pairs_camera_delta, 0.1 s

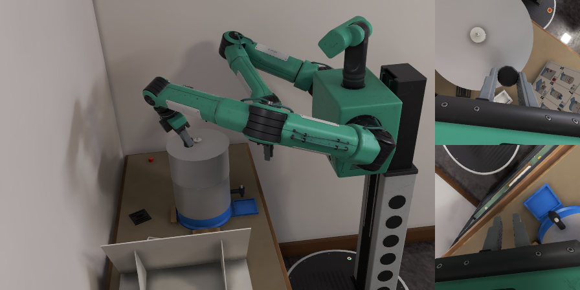R 195 40 1756, 6 86 51, -46 48 -75, 18. L -100 -16 1526, 39 69 61, 48 41 -78, 31. Base. Camera 1150, -6 -86 -51

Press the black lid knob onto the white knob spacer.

R: position x=+0 y=+0 z=+0 rotation rx=+0.1 ry=+0.0 rz=+0.0 | L: position x=+20 y=-36 z=+40 rotation rx=-0.8 ry=-19.4 rz=-11.4 grip=-31 | base forward=+0 left=+0 turn_left=+0.0
